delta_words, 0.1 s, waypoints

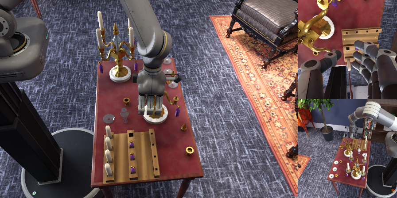R 16 681 524, -3 100 -5, 0 -5 -100, 29, tips 0 -27 176, 30 25 178, 0 25 178, -30 25 178. Base. Camera 917, 2 78 63, 100 -2 0

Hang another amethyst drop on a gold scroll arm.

R left 40 down 50 near 40 tipaway 1 cw 45 tipright 1 close 1t500500500i500500500m500500500r500500500 B500500500
